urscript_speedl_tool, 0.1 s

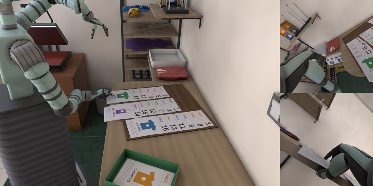R -191 722 1216, 80 59 15, 60 -79 -13, 22, tips 13 16 104, 13 63 105, 5 37 63. L -242 357 1331, 0 100 0, -84 0 -54, 81, tips 13 10 103, 18 -89 104, 3 -90 105. Base. Camera 722, 0 49 87, 100 0 0

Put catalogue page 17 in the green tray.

speedl(in_tool([0.011, 0.034, -0.031, 0.00, 0.00, 0.00]), a=5) # right
rq_move(207) # right
set_thumb([0.000, 0.000, 0.000]) # right
set_index([0.000, 0.000, 0.000]) # right
set_middle([0.000, 0.000, 0.000]) # right
speedl(in_tool([-0.001, -0.004, 0.002, 0.00, 0.00, 0.00]), a=5) # left
rq_move(0) # left
set_thumb([0.000, 0.000, 0.000]) # left
set_index([0.000, 0.000, 0.000]) # left
set_middle([0.000, 0.000, 0.000]) # left
set_base([0.000, 0.000, 0.00])
